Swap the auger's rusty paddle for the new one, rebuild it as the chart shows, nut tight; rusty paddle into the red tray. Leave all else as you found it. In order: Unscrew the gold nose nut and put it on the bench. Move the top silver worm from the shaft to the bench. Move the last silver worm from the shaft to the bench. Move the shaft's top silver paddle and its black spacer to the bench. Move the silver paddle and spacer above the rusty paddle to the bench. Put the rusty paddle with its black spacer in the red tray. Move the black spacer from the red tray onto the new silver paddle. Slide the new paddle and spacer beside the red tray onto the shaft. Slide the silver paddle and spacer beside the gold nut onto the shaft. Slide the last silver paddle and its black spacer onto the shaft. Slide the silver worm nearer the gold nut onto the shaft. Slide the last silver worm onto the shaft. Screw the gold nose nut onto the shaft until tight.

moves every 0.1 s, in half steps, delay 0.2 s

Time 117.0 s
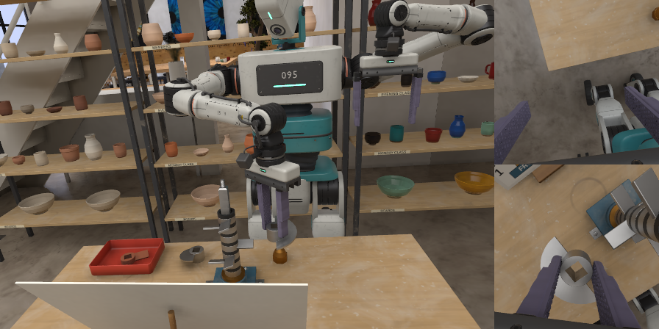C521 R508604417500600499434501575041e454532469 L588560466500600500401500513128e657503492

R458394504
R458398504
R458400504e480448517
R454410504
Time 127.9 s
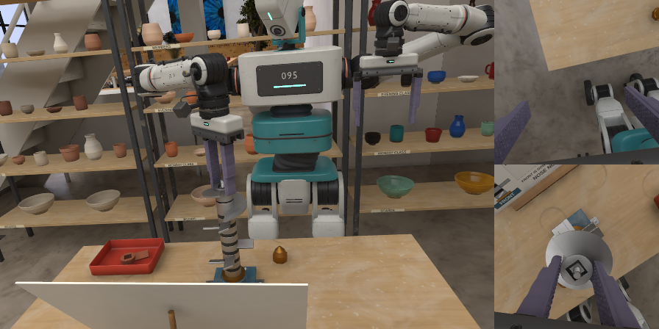C521 R481580421500600500434500575041e434520479 L588560466500600500401500513128e657503493

hold
R500502500502500499524
hold
R500500500500500500500
hold
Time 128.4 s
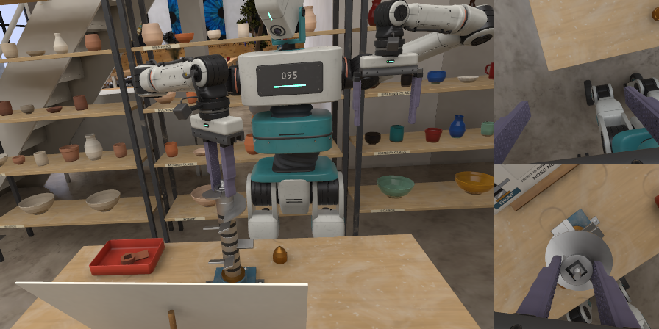C521 R481580421500600500434500575041e434520479 L588560466500600500401500513128e657503493

R500500500
hold
R508500505
R517498513
R532500525500498500500e501490502
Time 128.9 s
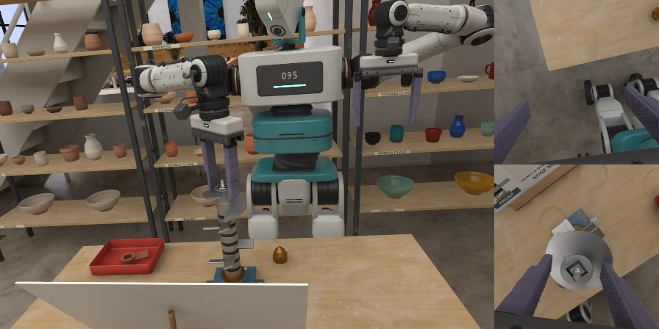C521 R481580421500600500434500575065e434520479 L588560466500600500401500513128e657503493

R549504538500494500500
R559518544500488500500
R562536545500482500500
R554556540500474500500
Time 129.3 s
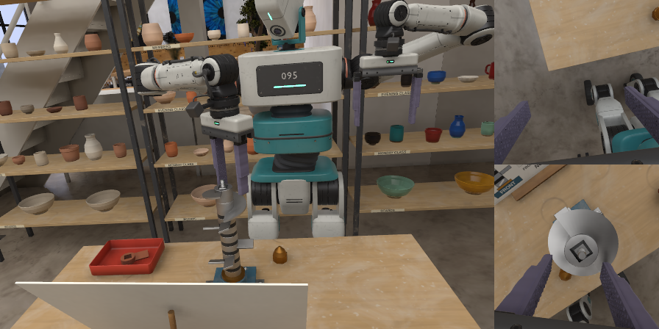C521 R488581426500600500432500573065e434519479 L588560466500600500401500513128e657504493

R543576533502468499500
R536586525502466499500
R531590521500464500500e513540490
R530588519500464500500e515536491 Le501504497
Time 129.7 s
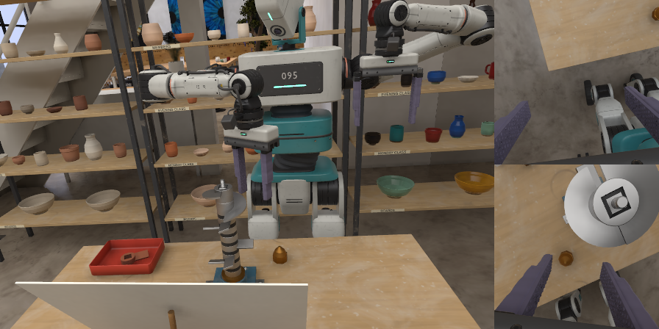C521 R500595435500600500418500557065e438527476 L588560466500600500401500513128e657503493

R530584519499466498500e520540490
R530582519499468498500e521542492
R527576519500470500500e517536494
R524568516500476500500
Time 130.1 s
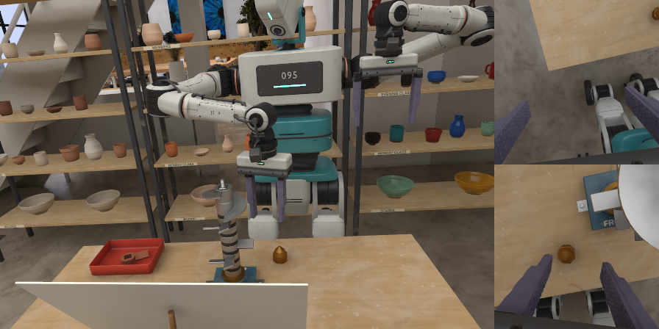C521 R507614440500600500406500533065e442536474 L588560466500600500401500513128e657503492

R519556512500486500500
R513536506499494498500
R505516504
hold
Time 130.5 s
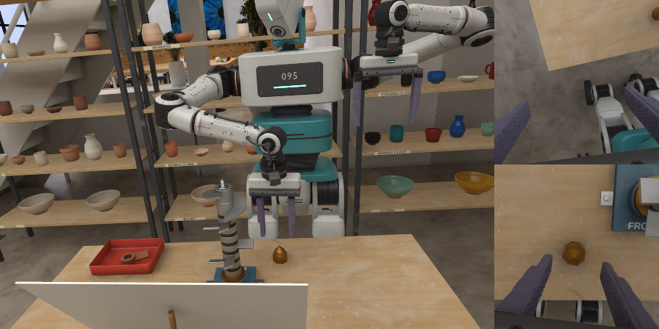C521 R512628443500600500402499518065e446543473 L588560466500600500401500513128e657504492

hold
hold
R502510499
R502526499
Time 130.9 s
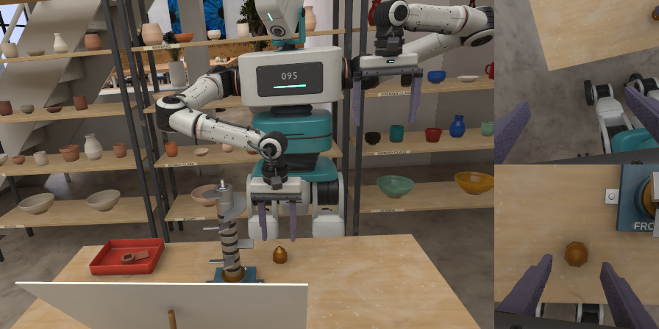C521 R512629443500600500402500518065e446543473 L588560466500600500401500513128e657504492

R500542500500502500500
R500552500
R500550500500502500500
R499542498
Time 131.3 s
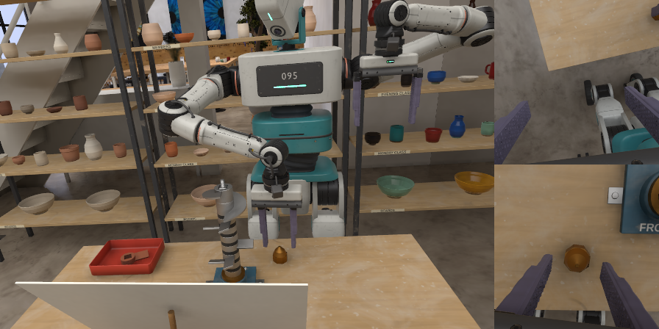C521 R512638443500600500402500519065e447548473 L588560466500600500401500513128e657504492

R499530498
R500520500
R500510500
hold
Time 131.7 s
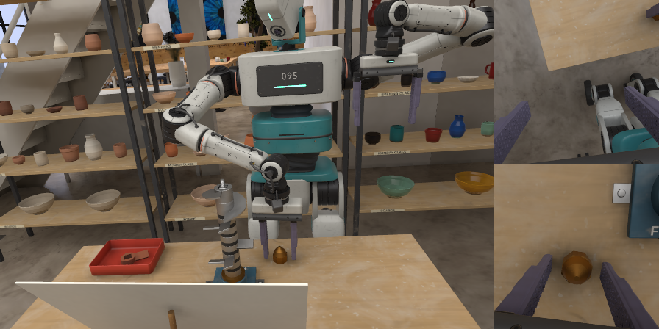C521 R512644443500600500402500519065e448551473 L588560466500600500401500513128e657504492

hold
R500500500500500500464
hold
hold
hold
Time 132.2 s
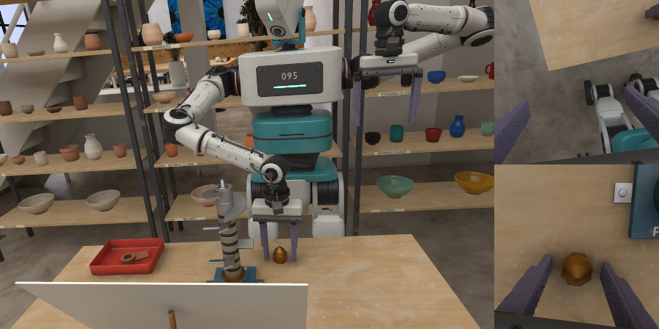C521 R512645443500600500402500519065e449552473 L588560466500600500401500513128e657504492

hold
hold
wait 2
R500486500
R500468500e493476497
